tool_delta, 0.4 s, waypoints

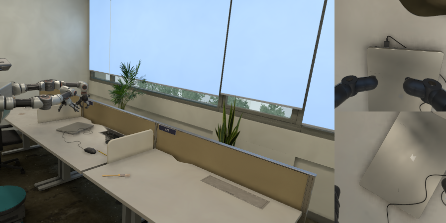R -917 650 2411, -9 91 41, 98 0 21, 126, tips 0 -76 145, 23 102 129, 0 74 147, -23 102 129. L -834 677 2649, -4 100 7, 92 6 -39, 28, tips 0 24 129, 23 -103 129, 0 -22 131, -23 -103 129. Base. Camera 861, 2 24 97, 100 -7 0

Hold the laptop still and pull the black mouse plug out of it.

R497502499500500500500t500500500i500500500m500500500r500500500 L499503500501500500500t500500500i500500500m500500500r500500500 B501497500
